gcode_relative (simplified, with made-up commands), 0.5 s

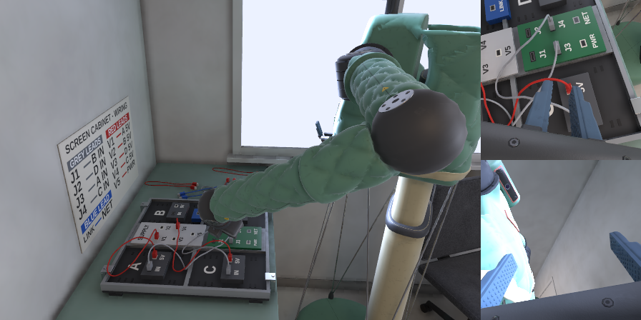R 243 -188 1179, 20 47 86, 98 -15 -14, 110. L 336 546 1047, 22 -58 -78, -97 -4 -24, 21. Base. Camera -108 1272 1664, 44 -80 -41, -88 -48 1

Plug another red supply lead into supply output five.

T1 G91 G1 X1.1 Y0.0 Z-0.2
T2 G91 G1 X73.5 Y-115.8 Z15.5 A12.4 B-17.8 C-33.1 S20.9
